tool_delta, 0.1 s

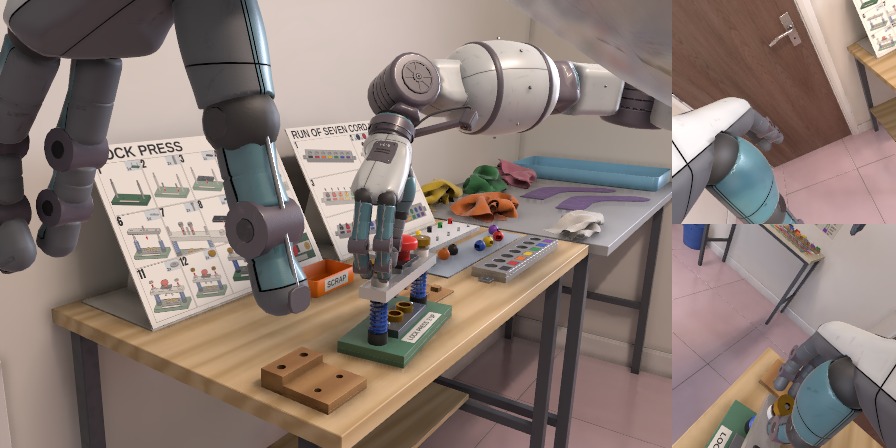R 66 248 789, -1 100 1, -41 1 -91, 32, tips 22 32 153, 33 84 155, 9 84 155. L -85 80 269, 0 100 0, 88 0 -47, 119, tips 22 14 152, 30 -130 154, 6 -130 154. Base. Camera 387, 0 24 97, 100 -2 0

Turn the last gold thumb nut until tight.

R498501499499502446499t500500500i500500500m500500500 L499500500500500500500 B500500500
